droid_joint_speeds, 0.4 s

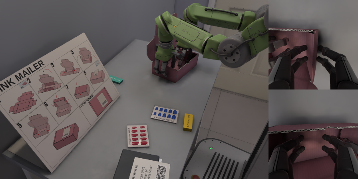R joints -14 -26 44 75 47 -108 -38, 399 -62 25, 3 24 -97, 7 97 24, 50, tips 18 -32 146, 18 33 146, -18 33 146, -18 -33 147. L joints -15 -21 46 70 46 -112 -43, 423 60 39, 2 -18 -98, 9 98 -18, 27, tips 19 19 147, 18 -24 147, -18 -23 146, -18 17 146. Torso joints 780. Base. Camera 33 893 612, 45 -66 -60, -83 -56 0

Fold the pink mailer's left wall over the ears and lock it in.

[0.00, 0.00, 0.00, 0.00, 0.00, 0.00, 0.00, 0.54, 0.000, 0.005, 0.000, 0.000, 0.000, 0.000, 0.000, 0.000, 0.000, 0.000, 0.004, 0.000, 0.03, 0.00, -0.01, 0.00, 0.00, 0.01, -0.03, 0.86, 0.000, -0.015, -0.005, 0.000, 0.023, -0.005, 0.000, 0.019, -0.004, 0.000, -0.020, -0.007, 0.000, 0.000, 0.000, 0.000]
